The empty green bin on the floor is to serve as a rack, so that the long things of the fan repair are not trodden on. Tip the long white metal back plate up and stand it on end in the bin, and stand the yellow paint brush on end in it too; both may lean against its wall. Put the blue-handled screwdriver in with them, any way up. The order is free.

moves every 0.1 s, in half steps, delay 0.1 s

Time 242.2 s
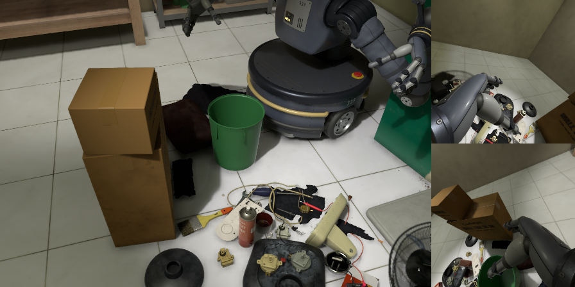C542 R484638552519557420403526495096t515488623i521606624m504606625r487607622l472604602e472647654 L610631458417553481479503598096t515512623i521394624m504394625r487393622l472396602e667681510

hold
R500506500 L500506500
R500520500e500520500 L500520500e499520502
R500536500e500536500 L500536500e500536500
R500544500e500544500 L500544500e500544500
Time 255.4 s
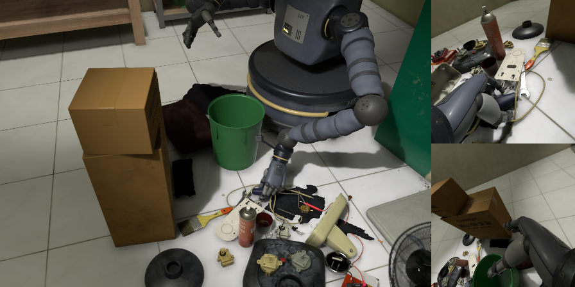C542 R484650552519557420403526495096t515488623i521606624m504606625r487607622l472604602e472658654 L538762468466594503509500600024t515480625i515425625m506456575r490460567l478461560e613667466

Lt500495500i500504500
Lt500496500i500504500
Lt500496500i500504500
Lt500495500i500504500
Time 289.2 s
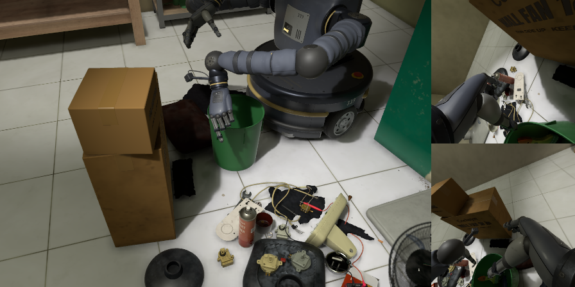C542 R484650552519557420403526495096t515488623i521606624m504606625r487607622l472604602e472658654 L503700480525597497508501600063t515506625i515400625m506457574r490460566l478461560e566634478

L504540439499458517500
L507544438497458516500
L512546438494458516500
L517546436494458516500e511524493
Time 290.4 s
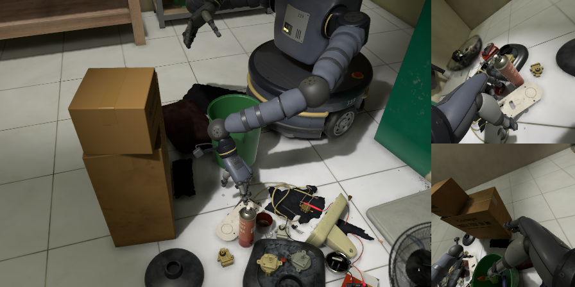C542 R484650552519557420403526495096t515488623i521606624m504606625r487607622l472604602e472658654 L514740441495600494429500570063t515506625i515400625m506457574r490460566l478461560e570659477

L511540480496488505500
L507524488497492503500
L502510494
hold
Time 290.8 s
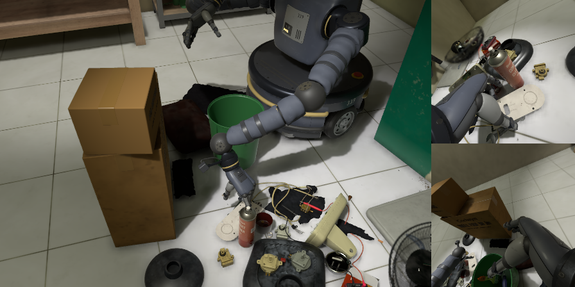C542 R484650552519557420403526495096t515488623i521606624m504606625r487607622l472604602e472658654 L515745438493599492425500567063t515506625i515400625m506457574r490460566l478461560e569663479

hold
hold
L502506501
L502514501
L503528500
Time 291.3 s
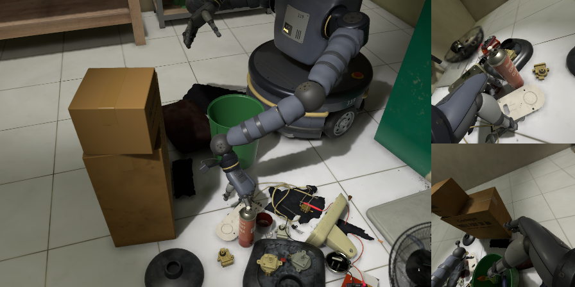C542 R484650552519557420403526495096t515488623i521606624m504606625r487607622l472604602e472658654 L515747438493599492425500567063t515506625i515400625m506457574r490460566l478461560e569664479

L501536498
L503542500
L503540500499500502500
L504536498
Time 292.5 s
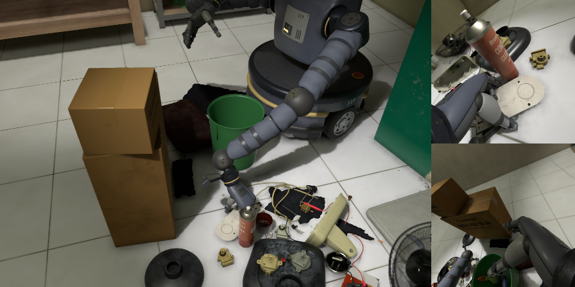C542 R484650552519557420403526495096t515488623i521606624m504606625r487607622l472604602e472658654 L516763438493599492425500567058t515504625i515404625m506457574r490460566l478461560e564675488

Lt500496500i500506500
hold
Lt499496500i500506500
Lt499496499i500506500
Li500506500
Lt500499500i500501500
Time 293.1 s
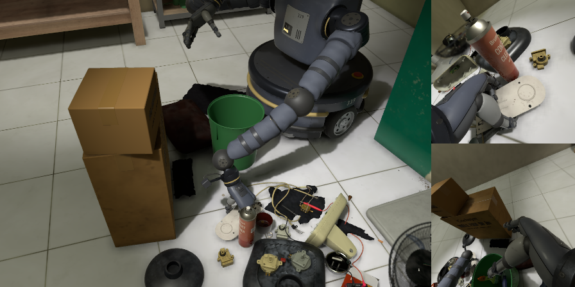C542 R484650552519557420403526495096t515488623i521606624m504606625r487607622l472604602e472658654 L516763438493599492425500567053t515501624i515409625m506457574r490460566l478461560e564675488

Lt501495501i501506501m500500499l501499499
Lt501488502i501511501m500500497r500500497l501499498
Lt501484501i501516500l501500497
Lm500500497r500500497l501500497
Lt500485501m500500497r500500497
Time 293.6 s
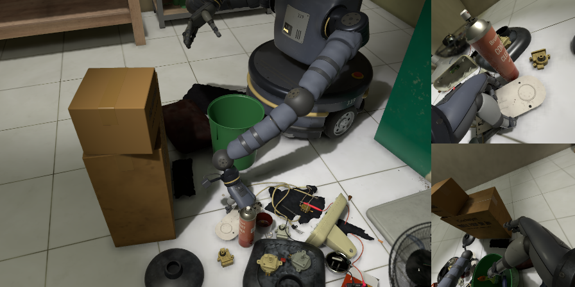C542 R484650552519557420403526495096t515488623i521606624m504606625r487607622l472604602e472658654 L516763438493599492425500567051t515500625i515411625m506457571r490460562l479461556e564675488

Lm500500497r500500497l500500498
Lm500500497r500500497l500500498
hold
Lt501484500m500500497r500499497l500499498
R500498500500500497500t500508501i500492501m500492500r500492500l500494503 L500498500
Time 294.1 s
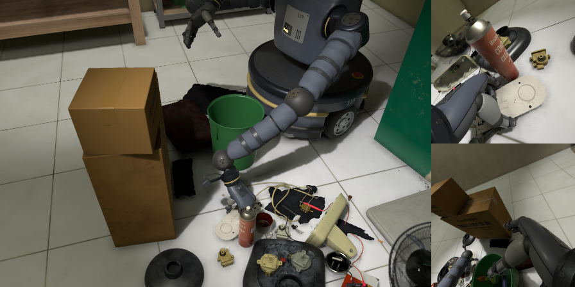C542 R484650552519557420403526495096t515488623i521606624m504606625r487607622l472604602e472658654 L516763438493599492425500567051t515500625i515412625m506456567r490460559l479461554e564675488

R498496499501502493500t500512501i500488501m500488500r500488500l500491505 L500496500m500500497l500499498
R498492496503504487500t500512501i500487501m500488500r500488500 L497488500t501485501r499499498
R495488493505508478500t500512500i500489500m500488500r500488500l501494503 L496480502
R492484491505510468500t500512500i500489500m500488500r500488500l501491503 L493468505m500499499r500499499l500499499
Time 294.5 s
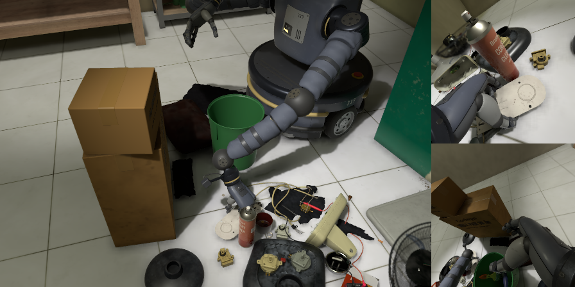C542 R484649551521556420406533498077t515500624i521592626m504594625r488594622l472596607e471657651 L516761438493599492425500567051t515500625i515411625m506456564r490459557l478459552e565673487

R492478488506514461500t500512500i500490500m500488500r500488500l500490502 L490458510
R492476488508516455500t500512500i500489500m500488500r500488500l500488501 L485448511m500499499r500498499e504462480
R490476487510516454500t500511500i500488500m500488500r500488500l499493499 L482440516e501458480
R491476485508516455500t500509500i500495500m500495500r500495500l500495498e493464474 L480432518e500460482
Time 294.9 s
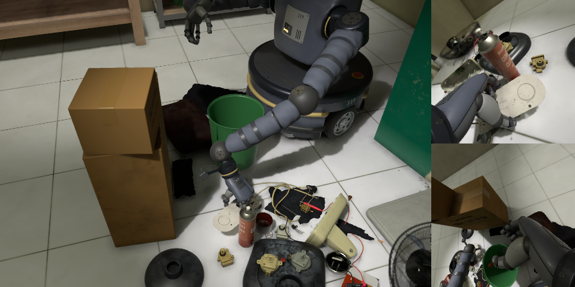C542 R482643548531552421424563512044t515517625i521576626m504576625r488576622l473579610e470653642 L513750441493599492425500567051t515500625i515411625m506455563r490457556l478458551e566666482

R491478485510518456500t500502500i500495500m500495500r500496500e493446489 L477430522e499460486
R492478488513520456500t500502500l500496500e496448483 L478426523500502500500
R493478486514520457500t500505499i500495499m500497499l500496500e497450482 L482424524500506503500
R494480485516522459500t500502500i500499500m500499500 L487424525499510507500
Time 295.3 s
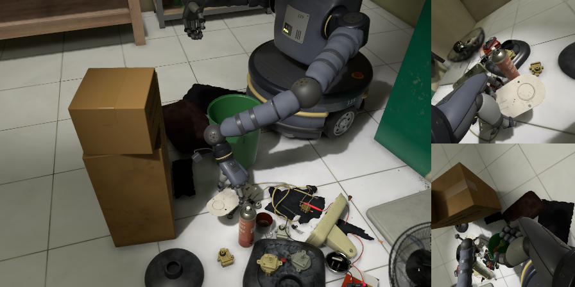C542 R481639545536548420452583528034t515522624i521571625m504571625r488572622l473575609e469642639 L508734446491599492427499568051t515500625i515411625m506455563r490457556l478458551e567657478

R494478485517522460500i500501500 L494422526498516512500
R496482483517522460500 L501426527497520516500
R497482485518524463500e505440491 L510424526498524519500
R498482483519524464500e505434497 L511424527496528520500e569454463
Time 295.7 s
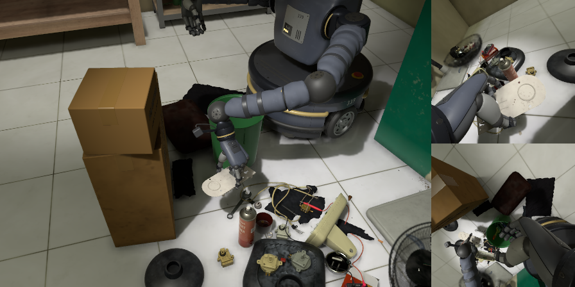C542 R480635541537548421485587546034t515523624i521571626m504571625r488572622l473574609e469633632 L508717452479597492438493578051t515500625i515411625m506455563r490457556l478458551e579647470

R497480485519526464500e507452482 L513422529496530520500e571456468
R498488483522526464500e509464471 L513426529496530520500e572464476
R500486484524526465500e510472466 L514426527498530522500e572470482
R501486483522524467500e511474465 L514426527498530522500e572474484
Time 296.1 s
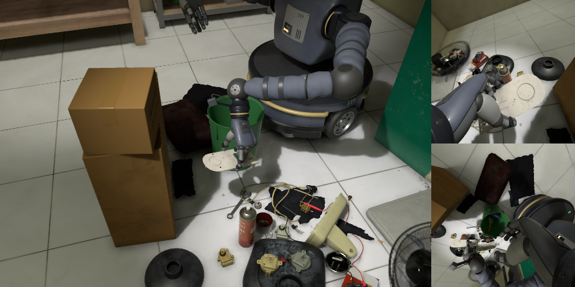C542 R479631538535552422519578560034t515523624i521571626m504571625r488572622l473574609e471624627 L510700458462592495459488590051t515500625i515411625m506455563r490457556l478458551e594639465

R502488481524526468500e512470466 L514430527496530520500e570478490
R504490480525526469500e513476462 L514436530495530522500
R505492478525526469500e513486456 L515440533495530522500
R505494478527528468500 L516450534496530520500
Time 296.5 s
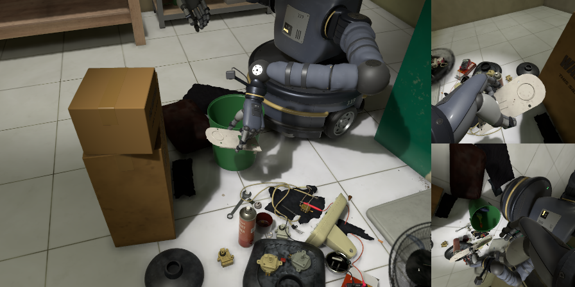C542 R480629534533557425545561566034t515523624i521572626m504571625r488572622l473574609e474619618 L512687464449586502480486597051t515500625i515411625m506455563r490457556l478458551e610635463

R505496478528528469500 L515460536498530522500
R506496477529526472500 L516466537498530522500
R508498475529526472500 L518468538495530522500
R509500476529526472500 L518470538495530522500
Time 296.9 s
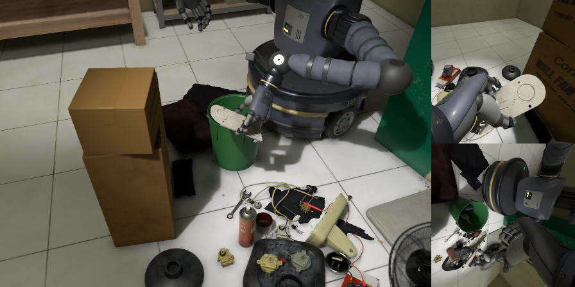C542 R481628529533565432569532564034t515523624i521572626m504571625r488572622l473574609e478618608 L515678472437577512505488599051t515500625i515411625m506455563r490457556l478458551e624636463

R510502475529528472500 L517470540498530522500
R510504475530528473500 L515470538498530522500
R512504473530526473500 L515470536496528520500
R513506472530526473500 L515472533498526519500
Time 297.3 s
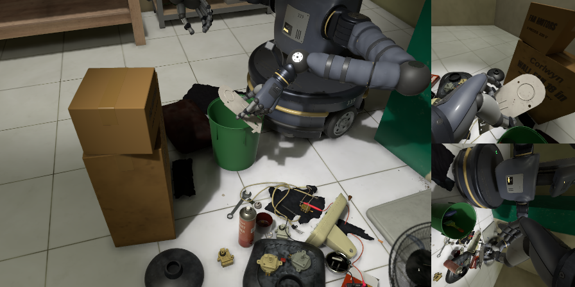C542 R484629523535574442587498550034t515523624i521572626m504571625r488572622l473574609e482619599 L519671482429565527531495595051t515500625i515411625m506455563r490457556l478458551e637638466

R513508472530526473500 L513476529497522516500
R514510470531526471500 L509484520497516513500
R515512469531526471500 L505490512498510509500
R517516467531526471500 L504494508499506504500
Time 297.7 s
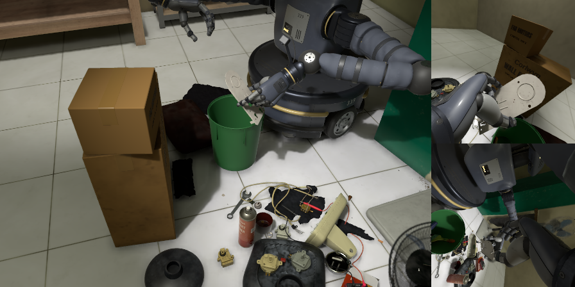C542 R487632517541578453591469528034t515523624i521572626m504571625r488572622l473574609e487622590 L521667487427559535543500590051t515500625i515411625m506455563r490457556l478458551e643639468

R517516467530528470500
R518518468530526470500 L500498500
R520520467530526470500
R522522464529526472500e492524501
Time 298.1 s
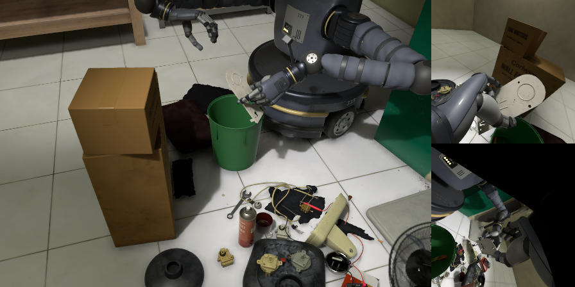C542 R491635511549578462585448503034t515523624i521572626m504571625r488572622l473574609e488628587 L521666488427558536544501590051t515500625i515411625m506455563r490457556l478458551e644639468

R521522465527524470500
R518520468524522471500
R514518473520518475500
R511514480514514483500
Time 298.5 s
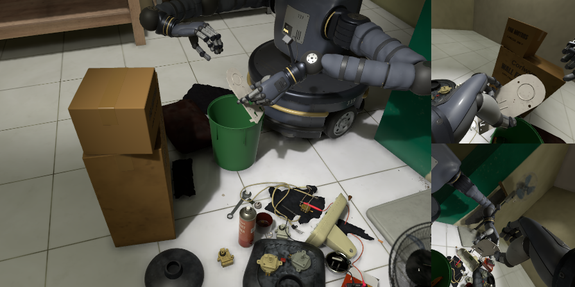C542 R496640503561573468569432475034t515523624i521572626m504571625r488572622l473574609e486634588 L521666488427558536544501590051t515500625i515411625m506455563r490457556l478458551e644640468

R509510486509510489500
R505506494505506494500
R503500497
hold
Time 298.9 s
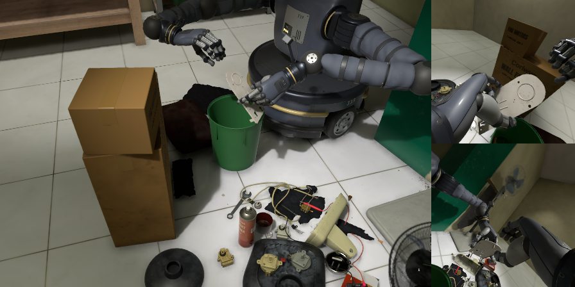C542 R498642501563571469563429468034t515523624i521572626m504571625r488572622l473574609e485636589 L521666488427558536544501590051t515500625i515411625m506455563r490457556l478458551e644640468

hold
hold
R510506498t500505500i500495500m500495500r500495500l500495500
R518512494
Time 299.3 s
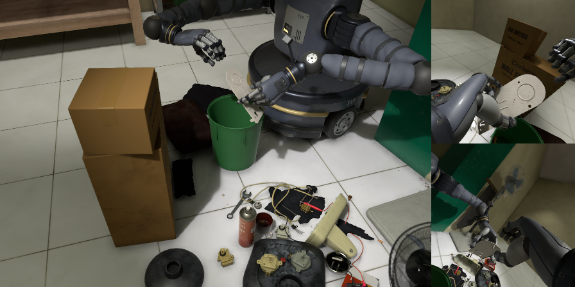C542 R498642501563571469563429469034t515523624i521571626m504571625r488572622l473574609e485636589 L521666488427558536544501590051t515500625i515411625m506455563r490457556l478458551e644640468

R527522489t500502500i500497500m500498500r500495500l500495500
R534530484t501509498i500495499m500498499
R534534484t500502500i500498500m500499500
R530532486t500506498i500496499m500498499
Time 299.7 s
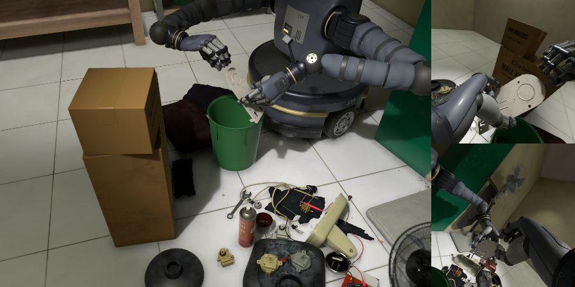C542 R505648498563571469564429469019t516531624i521565625m504566625r488566622l473568609e485640590 L521667488427558536544501590051t515500625i515411625m506455563r490457556l478458551e644640468

R520524491t499497500i500501500m500501500
R515514494m500499500
R507506498m500500501
Rt500499501
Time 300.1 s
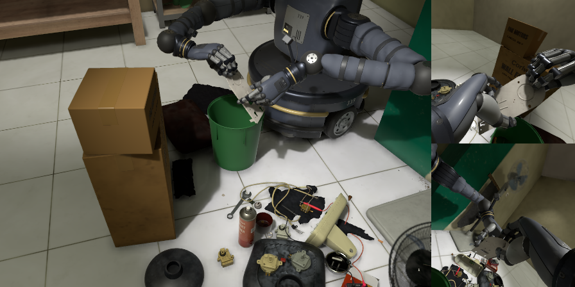C542 R509652496563571469564429469022t515529623i521565625m504566625r488566622l473568609e485642590 L521666488427558536544501590051t515500625i515411625m506455563r490457556l478458551e644640468

hold
R500500500
Rt500503500i500497500m500495499r500495500l500496500
Rt500505500i500496500m500494500l500495500
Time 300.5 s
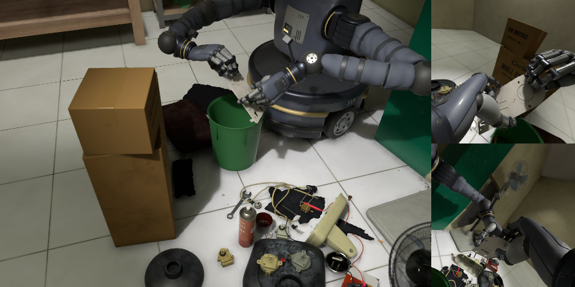C542 R509652496563571469563429469019t515530624i521564625m504563625r488564622l473566609e485643590 L521666488427558536544501590051t515500625i515411625m506455563r490457556l478458551e644640468

Rr500494500l500495500
Rt500504500i500496500m500495500r500494500l500495500
Rt500504500i500496500m500495500r500494500l500495500
Rt500504500i500496500m500495500r500494500l500495500
